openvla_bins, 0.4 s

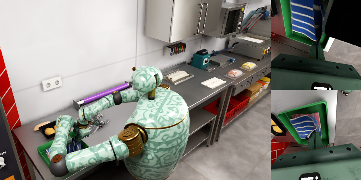R -350 307 1379, -32 81 50, 65 57 -51, 1. L -430 336 1319, -26 78 57, 64 58 -50, 3. Base. Camera 1105, 3 -88 -48

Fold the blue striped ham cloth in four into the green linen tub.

117 122 137 129 127 130 0 116 122 136 128 128 128 13 128 128 128
